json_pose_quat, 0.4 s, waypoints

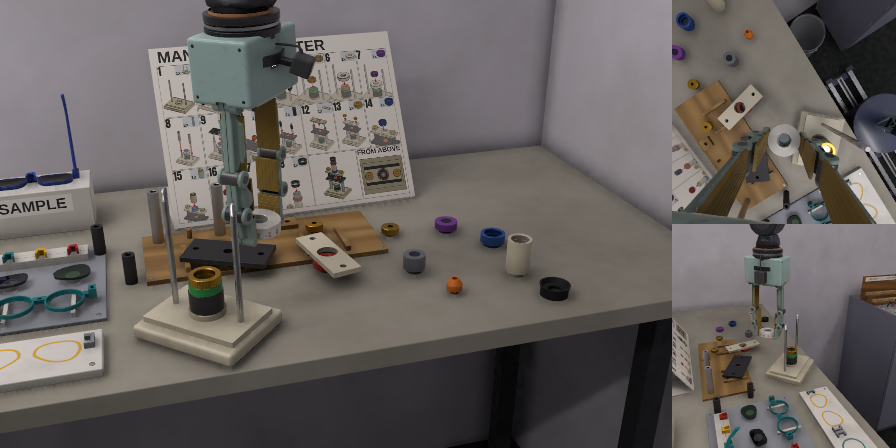R 742 323 127, 2 0 -100, -92 -38 -2, 56. Base. Camera 194 -435 547, 61 67 -42, 74 -67 -1
{"arm": {"position": [0.742, 0.323, 0.127], "rotation": [0.005, -0.831, 0.557, -0.009], "gripper": 0.056}, "base": [0.000, 0.000, 0.000]}

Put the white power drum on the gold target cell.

{"arm": {"position": [0.665, 0.320, 0.122], "rotation": [-0.021, -0.863, 0.503, -0.038], "gripper": 0.050}}
